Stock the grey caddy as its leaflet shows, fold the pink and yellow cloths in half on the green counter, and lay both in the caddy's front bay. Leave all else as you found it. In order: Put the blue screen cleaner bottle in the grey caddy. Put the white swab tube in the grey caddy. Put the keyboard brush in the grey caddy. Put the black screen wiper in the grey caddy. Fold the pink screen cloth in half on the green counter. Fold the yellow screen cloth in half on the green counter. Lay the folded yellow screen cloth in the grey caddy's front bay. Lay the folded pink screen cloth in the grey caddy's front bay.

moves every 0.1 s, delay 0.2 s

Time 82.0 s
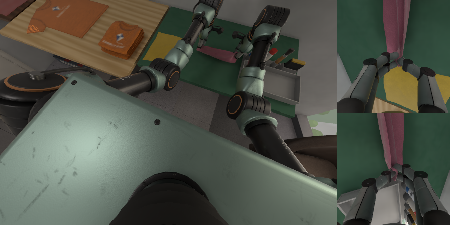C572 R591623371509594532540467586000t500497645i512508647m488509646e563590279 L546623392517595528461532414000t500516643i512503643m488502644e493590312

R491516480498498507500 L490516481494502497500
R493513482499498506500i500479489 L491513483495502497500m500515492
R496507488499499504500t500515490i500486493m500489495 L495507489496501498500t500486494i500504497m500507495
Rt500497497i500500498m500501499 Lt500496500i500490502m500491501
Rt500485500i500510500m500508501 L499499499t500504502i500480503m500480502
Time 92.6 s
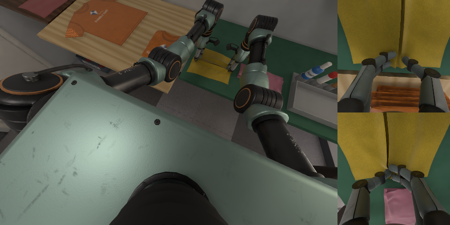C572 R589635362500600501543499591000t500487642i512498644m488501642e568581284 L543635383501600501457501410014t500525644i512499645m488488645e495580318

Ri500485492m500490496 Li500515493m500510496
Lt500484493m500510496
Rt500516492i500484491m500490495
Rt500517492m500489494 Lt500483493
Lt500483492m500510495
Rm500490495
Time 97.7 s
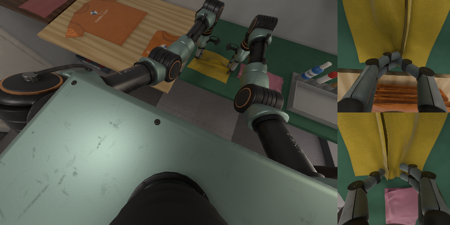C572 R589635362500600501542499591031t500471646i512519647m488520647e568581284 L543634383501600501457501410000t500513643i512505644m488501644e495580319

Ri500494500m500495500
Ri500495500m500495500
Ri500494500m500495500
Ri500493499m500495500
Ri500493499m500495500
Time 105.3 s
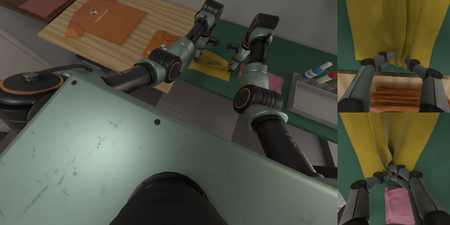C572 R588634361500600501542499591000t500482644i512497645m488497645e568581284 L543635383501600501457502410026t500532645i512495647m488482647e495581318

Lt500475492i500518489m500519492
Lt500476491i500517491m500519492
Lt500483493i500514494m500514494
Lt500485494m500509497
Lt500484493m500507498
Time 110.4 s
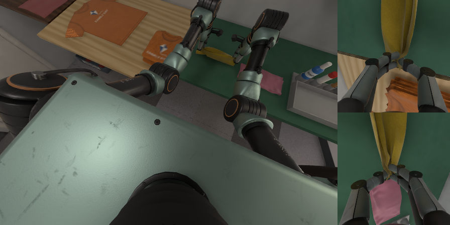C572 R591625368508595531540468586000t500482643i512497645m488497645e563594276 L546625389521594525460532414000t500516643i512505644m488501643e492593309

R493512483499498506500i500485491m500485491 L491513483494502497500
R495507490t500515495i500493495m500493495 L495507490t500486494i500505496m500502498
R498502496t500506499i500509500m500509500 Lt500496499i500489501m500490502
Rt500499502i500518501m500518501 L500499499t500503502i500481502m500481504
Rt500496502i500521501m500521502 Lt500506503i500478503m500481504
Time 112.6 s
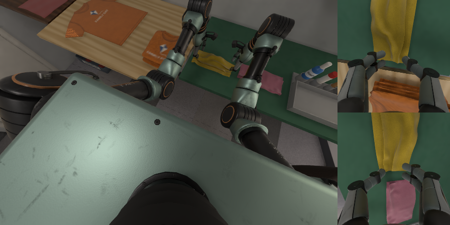C572 R587623358499597524541478589036t500473646i512526647m488526647e562596275 L542623380525596512459522412036t500527646i512474647m488474647e489596309

hold
R504502507500501498500t500501500i500499500m500499500 L505501509503499502500t500498500i500501500m500501500
R508504516500501496500t500505499i500497499m500497499 L510503519506498504500
R511506523500501495500t500501500i500499500m500499500 L515505527508498505500
R512507525501501494500i500499500 L516506529509498505500
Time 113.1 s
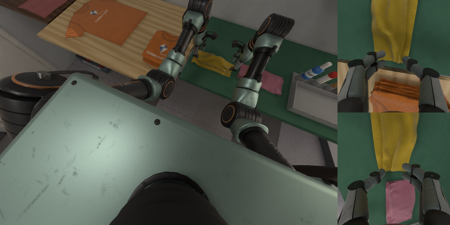C572 R588624361501597524542478588035t500473646i512526647m488526647e563593277 L543624383523596515459524412035t500526646i512475647m488475647e491593311

R512508525501502494500t500499500 L515507529510498504500
R510508521501502495500 L513508526509498504500
R506510513501501497500 L508510516506499503500
R502513505501500498500 L504512506
R500511500 L500511500
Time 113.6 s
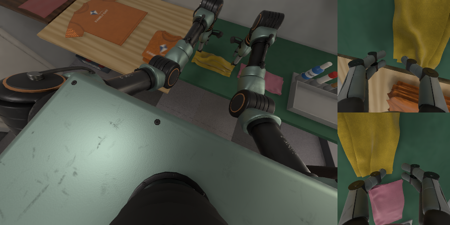C572 R594628373510597524542474587033t500475645i512525646m488525647e567583283 L550628397514595529460532414033t500525646i512475647m488475647e495582316

R499507499 L499508499501500499500
R501503502502500499500 L500504502502500499500
R503502505504500498500 L501502504503500498500
R505500509506500497500 L503500506504500498500t500501500
R505499510507500497500 L503500507505500498500
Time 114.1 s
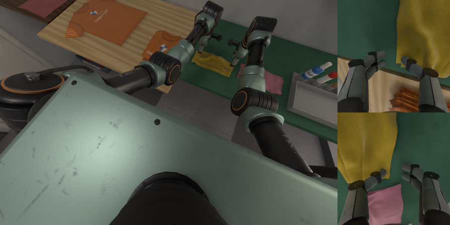C572 R595633375512596526541471587033t500475645i512524646m488525647e567584283 L551633399514594531459534415033t500525646i512475647m488475647e495582317

R506499511507500497500 L504500508506500497500
R506499512508500496500 L504500508506500497500
R506499512508500496500 L504500508505500497500
R505499512508500496500 L504500509505500498500
R505499510506500497500t500499501 L503500508505500498500
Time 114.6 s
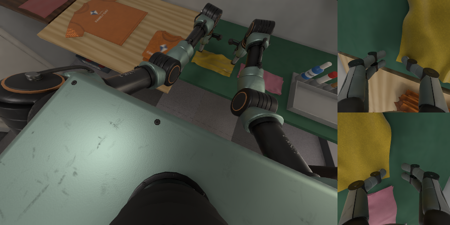C572 R598633381518591537539459582033t500475645i512524646m488525647e567585282 L553632404518590539461543419034t500526646i512475647m488475647e495583317

R504499508505500498500 L502500506504500498500
R503498505504500498500 L501499503
R501496502502500499500 L500496501502500499500
R500486500 L500486500
R499475499t500501500 L500475498
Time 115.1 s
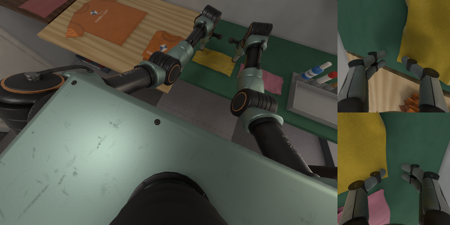C572 R600632386521587545537450578034t500474646i512524646m488525647e567585282 L555632407521587544463549421033t500526646i512475647m488475647e495583317

R499469498 L499468498500500500500
R499472497 L499472498
R499481498 L499482499
R499493499
hold
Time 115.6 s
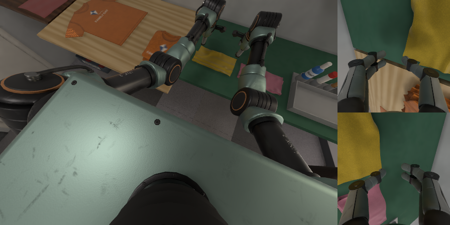C572 R600620385521586545537450578033t500474646i512524646m488525647e566583283 L555620407521587545463550422034t500526646i512475647m488475647e495581317

hold
R495503489495500502500 L496503490495500502500
R491508479489500505500 L492507481491500505500
R488512473486500507500 L489510475487500506500
R487513471484500508500 L488513473486500507500
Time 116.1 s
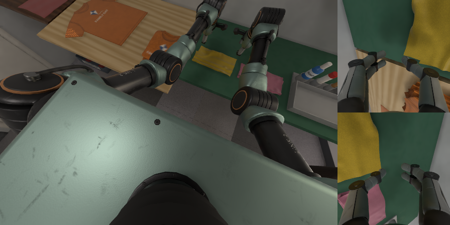C572 R599621383520589541538454581033t500474646i512524646m488525647e566583283 L554621404519589541462545419034t500526646i512475647m488475647e496581316

R487514472484500508500 L489514475486500507500
R488514475485500507500 L491514477487500507500
R493515483491500504500 L493514485491500504500
R497514491496500502500 L496515492
R498512496 L498512497
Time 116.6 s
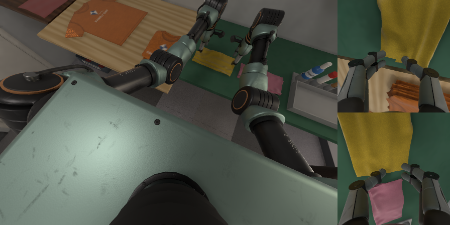C572 R592629369508598517542481589033t500474646i512524646m488525647e567583283 L549629392509598520458521412034t500526646i512475647m488475647e496580317

R499508498 L499508498500500500500
R497505496499500500500 L497505495498500501500
R496503492497500501500 L495503492497500502500
R494502489t500499500 L493501490496500502500
R493501487498500501500t500498500 L493501488496500502500
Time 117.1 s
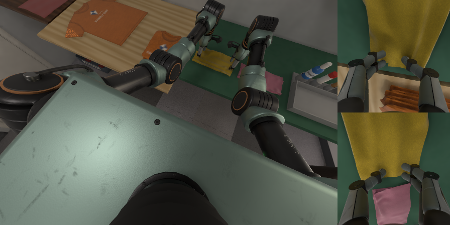C572 R592634368507599514542484589032t500476646i512524646m488525647e567584282 L548634390507598516458518411032t500525645i512475647m488475647e495581317

R492501486t500497500 L492501486
R492500485 L492500486499500501500t500503501
R492500485t500496501 L492500486
R492500486t500495501 L493500487t500504501
R493500488 L493500488
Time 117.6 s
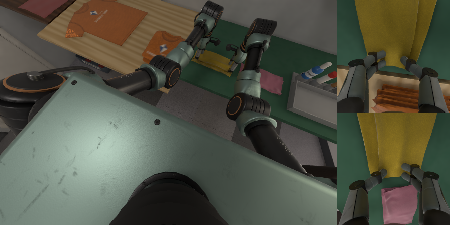C572 R588634361505599512542487590031t500476645i512524646m488525647e563591278 L544634385505599512458513410031t500524645i512475647m488475647e495587313

R495500489 L494500489t500504501
R497499493t500496501 L496499493t500504501
R499496497 L499496497t500505501
R499486499 L500486499
R499475499t500498501 L500475499t500503500
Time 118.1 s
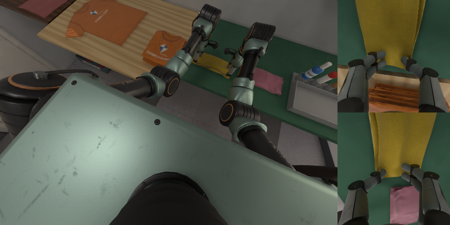C572 R586634357505599512542487590033t500474645i512524646m488525647e560595276 L542634380505599512458513410032t500525645i512475647m488475647e494591309

R499469499t500501500 L500469499t500499500
R499472499t500502500 L499472498t500497499
R500483499t500503499 L499482499
hold
R500499499t500501500
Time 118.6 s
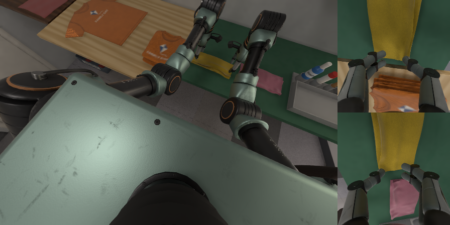C572 R586623357505599512542487590035t500473646i512524646m488525647e560591278 L542622380505599512458513410035t500527646i512475647m488475647e496588311

hold
R499499500499500500500t500499500i500502500m500501500 L500498500499500500500t500501500i500499500m500499500
R501501505497500502500 L501493502497500501500
R503502510494500503500t500499500 L502488505494500503500
R504503513493500504500 L503485507492500504500
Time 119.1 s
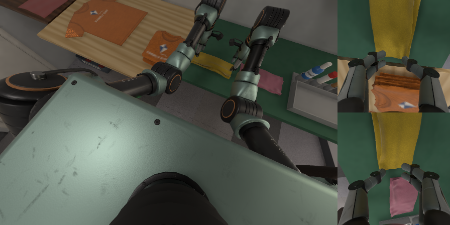C572 R586622357505599510542488590034t500474645i512525646m488525647e562589280 L542622380505599511457512410034t500526645i512475647m488475647e496586312

R504502510493500503500 L502486506493500503500
R502500505496500502500 L501490503496500502500
hold
L499498498
hold
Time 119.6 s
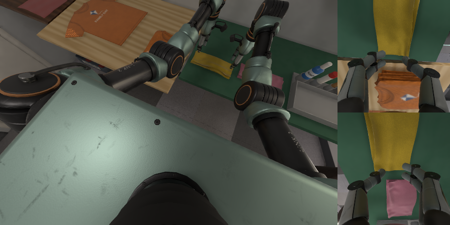C572 R587624362500600500542500591036t500473646i512526646m488526647e567578285 L543616383499600500457500410035t500527645i512474647m488474647e497574320

L499499499 B499501500
B492505496
B481513489
B472519484
L495495495500500499500 B472520484
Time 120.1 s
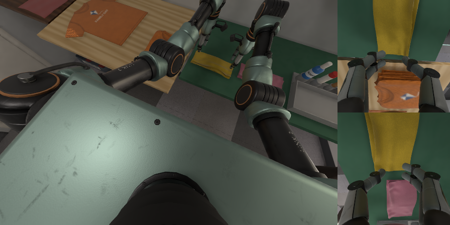C572 R587624361500600500543500591036t500473646i512526646m488526647e565578283 L543617383499600500457500410035t500527645i512474647m488474647e495574318

B482512490
hold
hold
hold
hold
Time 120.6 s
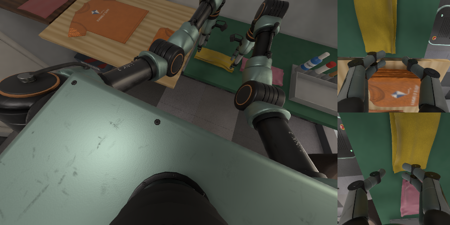C572 R588623363501600501542499591036t500473646i512526646m488526647e570578287 L544616384500600500457500410035t500527645i512474647m488474647e498574322

hold
L497497496
R499499498
hold
hold
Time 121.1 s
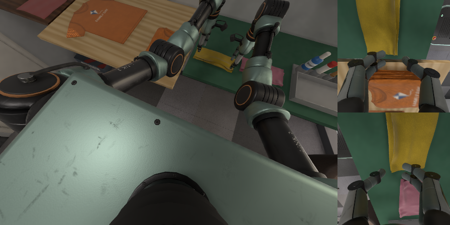C572 R588623362500600501542499591036t500473646i512526646m488526647e568578285 L543616383500600500457500410035t500527645i512474647m488474647e497574320

hold
R499504498502500499500 L498510498502500499500
R500510497503500498500 L497523498503500498500
R500515497504500498500 L497533498504500498500
R501514498504500498500 L497532500505500498500
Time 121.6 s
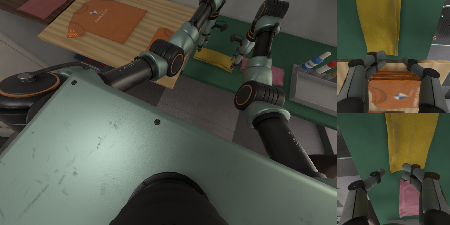C572 R588625362501600502543498590036t500473646i512526646m488526647e567581284 L543619383500600501457501410035t500527645i512474647m488474647e496578318

R500513498 L498525499
R499511498 L498517499502500499500
R499511499501500500500 L499512499
R500511499t500504500i500496500m500496500 L499511499t500496500i500504500m500505500
R501506500t500505500i500495500m500495500 L500506500i500505500m500506500
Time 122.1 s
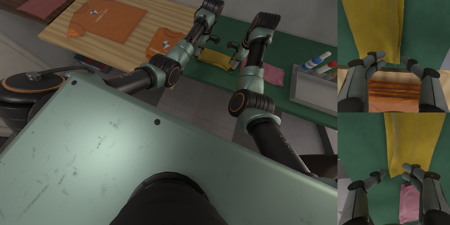C572 R588632361503600506542493590036t500473646i512526646m488526647e565586281 L542632383503600507457507410035t500527645i512474647m488474647e494585315

R501501501t500505500m500495500 L500501501t500496500i500505500
R501499502t500505500i500495500m500495500 L501499502t500496500i500505500m500506500
R501499502t500505500i500495500m500495500 L501499503t500495500i500505500m500506500
R501499503t500505500i500495500m500495500 L501499503i500505500m500506500
R501498502t500505500i500495500m500495500 L501499502t500495500i500505500m500506500
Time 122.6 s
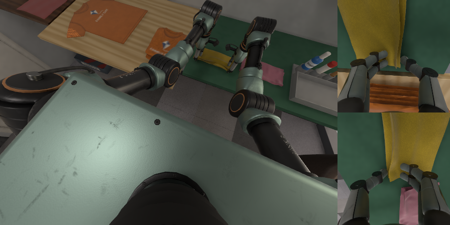C572 R588635363503600507542493590024t500479646i512521646m488520647e566585282 L543635384503600506457507410025t500522645i512480647m488481647e494583316

R501498502t500505500i500495500m500495500 L501499502t500495500i500505500m500506500
R501499502t500505500i500495500m500495500 L501499502t500495500i500505500m500506500
R502499502t500505500i500495500m500495500 L501499502t500495500i500505500m500506500
R502498502t500505500i500495500m500495500 L501499502t500495500i500505500m500506500
R501499502t500506500i500495500m500495500 L501499502t500495500i500505500m500506500
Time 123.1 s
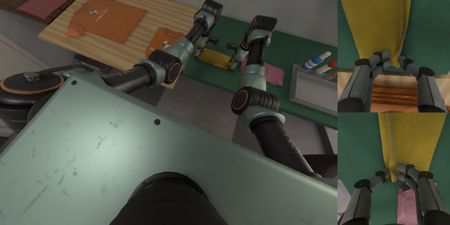C572 R589635364503600507542493590011t500486646i512514647m488513647e567582283 L543635386503600507457507410012t500517646i512487647m488489647e494581318

R501499502t500506500i500495500m500495500 L501499502t500494500i500506500m500506500
Rt500506500i500495500m500494500 Lt500493499i500506499m500507499
Rt500501499i500495500m500493499 Lt500493499i500506499
Ri500494500m500493499 Lt500498499i500507499
Ri500494500m500492499 Lm500503499
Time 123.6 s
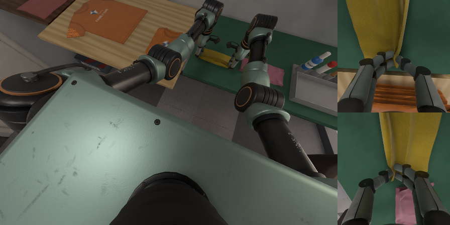C572 R590634366503600507542493590000t500492647i512507647m488508648e568580285 L544634388503600507457507410001t500512647i512493647m488495648e495578319

Rt500506498i500496498m500495498 Lt500491497i500505498m500507497
R500498499t500517493i500489494m500488494 L499499499t500481492i500511494m500514493
R500492501499500500500t500526486i500483490m500482489 L501492500t500473486i500517490m500521489
R502483505t500527484i500481489m500479488 L503484503501500499500t500472484i500519489m500523488
R504476509 L504477509501500498500
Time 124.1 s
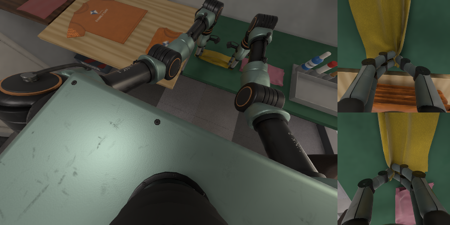C572 R590634366503600506542493590000t500491646i512503647m488505648e569578285 L544634388503600507457507410000t500511647i512496647m488496648e495577320

R505474512503500499500i500482490 L505475512500501496500
R506475513505500498500 L506474514501501494500
R506479512505500497500 L505478513502500494500
R504487507504500498500 L502487507502500496500
L500494501m500522487
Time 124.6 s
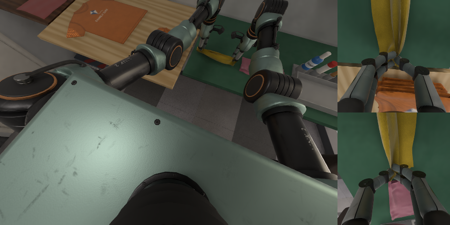C572 R592623372504599510542489590000t500492645i512503646m488504647e571567289 L548623393509599508457511410000t500509646i512497646m488496648e495567324

hold
hold
hold
hold
R499498496 L498499497
hold
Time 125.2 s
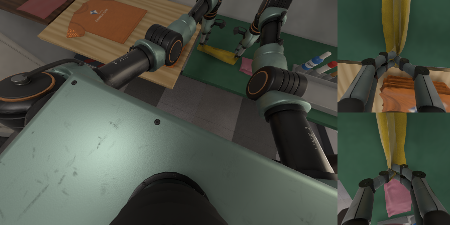C572 R593621374506599512542486590000t500492645i512503646m488504647e571567289 L548621395512599509457513410000t500509646i512497646m488496648e495566325

L498499497
R499499497
hold
hold
hold
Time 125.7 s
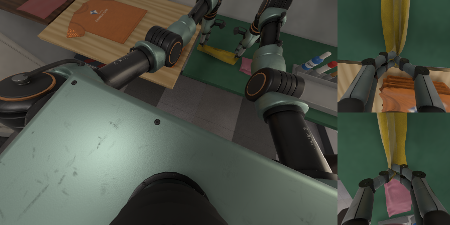C572 R593621373506599512542487590000t500492645i512503646m488504647e571568288 L548621395512599509457513410000t500509646i512497646m488496648e495567324

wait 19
R499487498503500498500 L498487498504500499500
R499474498507500496500 L498474497509499499500
R497460497511500495500 L497460496513498499500
R498453497511500495500 L497453496513498499500
R498457498507500496500 L497457498509499500500
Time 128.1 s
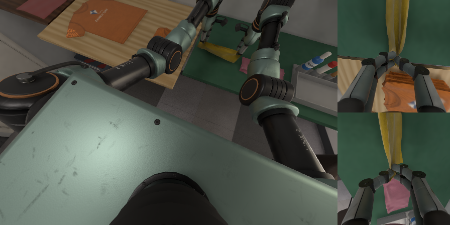C572 R593612373510597521542477588000t500492645i512503646m488504647e567576286 L548612394513597520459523412000t500509646i512497646m488496648e495576320

R499468500503500498500 L498469500
R499482501 L499482501
R500493500
hold
hold
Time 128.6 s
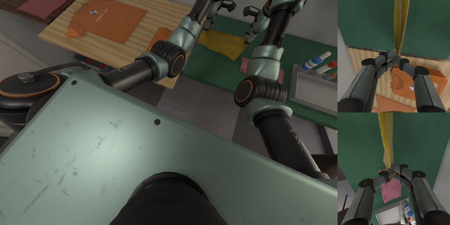C572 R592599374513595528541470586000t500492645i512503646m488504647e566575287 L547599395513595527460530414000t500509646i512497646m488496648e497574319

hold
hold
hold
hold
hold
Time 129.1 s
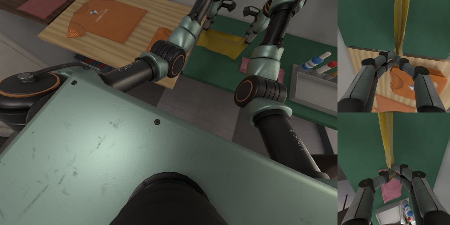C572 R592599374513595527541470586000t500492645i512503646m488504647e566575287 L547599395512595527460530414000t500509646i512497646m488496648e497574319

hold
hold
hold
hold
hold
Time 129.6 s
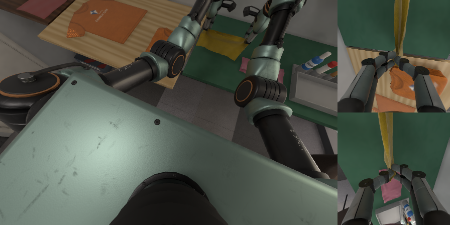C572 R592599374513595527541470586000t500492645i512503646m488504647e566575287 L547599395512595527460530414000t500509646i512497646m488496648e497574319

hold
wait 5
B500499500
B500495500
B499488501
B499480501
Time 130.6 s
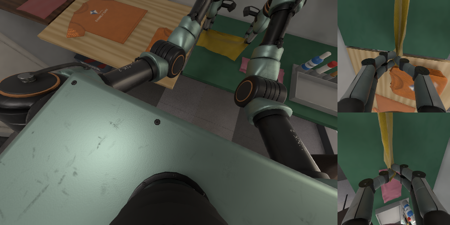C572 R593599374513595527541470586000t500492645i512503646m488504647e566575287 L548599395513595527460530414000t500509646i512497646m488496648e498574319

B499473501
B499465501
B498459502
B498453502
B498447503
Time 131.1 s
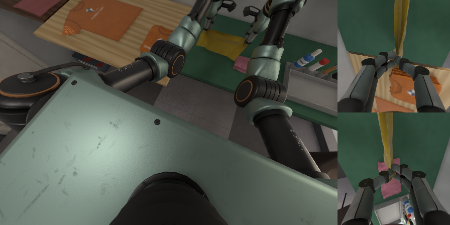C572 R593599374513595527541470586000t500492645i512503646m488504647e566575286 L548599395513595527460530414000t500509646i512497646m488496648e498574319

B498441503
B497438503
B497433502
B497429503
B497426503
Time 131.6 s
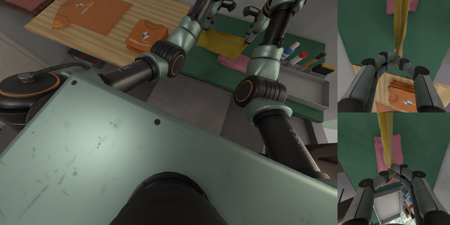C572 R592599374513595527541470586000t500492645i512503646m488504647e566575287 L547599395513595527460530414000t500509646i512497646m488496648e498574319

B497426504
B497424503
B497425503
B497425503
B497424504
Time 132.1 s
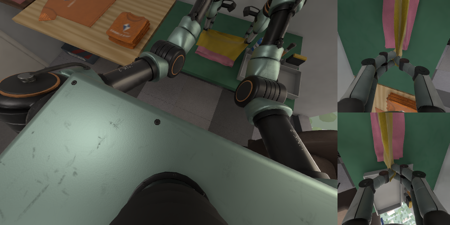C572 R592599374513595528541470586000t500492645i512503646m488504647e566575287 L547599395512595527460530414000t500509646i512497646m488496648e497574319

B498427504
B497429503
B497432503
B497436503
B498441503
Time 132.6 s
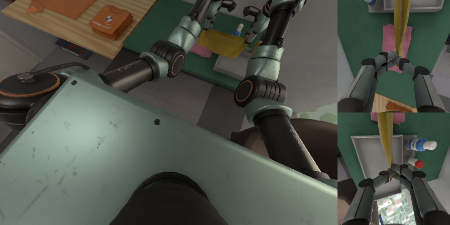C572 R592599374513595527541470586000t500492645i512503646m488504647e566575287 L547599395512595527460530414000t500509646i512497646m488496648e497574319

B498445502
B498451502
B498457502
B499464502
B499470501
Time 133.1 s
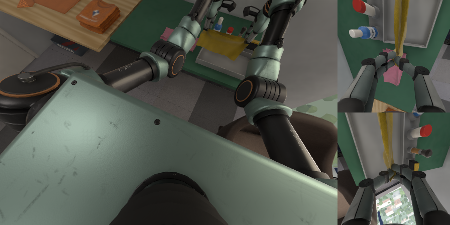C572 R592599374513595528541470586000t500492645i512503646m488504647e565575287 L547599395512595527459530414000t500509646i512497646m488496648e496574319

B499477501
B499485500
B500493500
hold
hold
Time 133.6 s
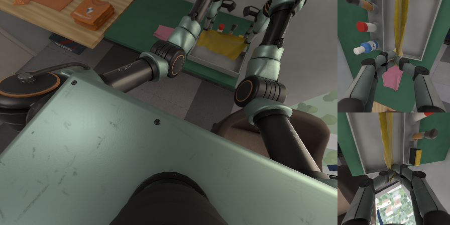C572 R592599374513595528541470586000t500492645i512503646m488504647e565575287 L547599395512595527459530414000t500509646i512497646m488496648e497574319

hold
hold
hold
hold
hold
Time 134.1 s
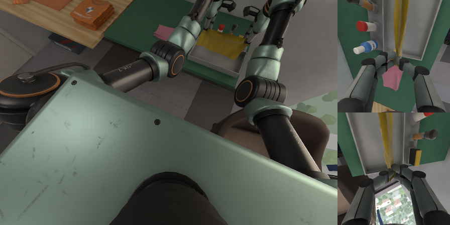C572 R592599374513595528541470586000t500492645i512503646m488504647e566575287 L547599395512595527460530414000t500509646i512497646m488496648e497574319

L499499499
hold
hold
hold
hold
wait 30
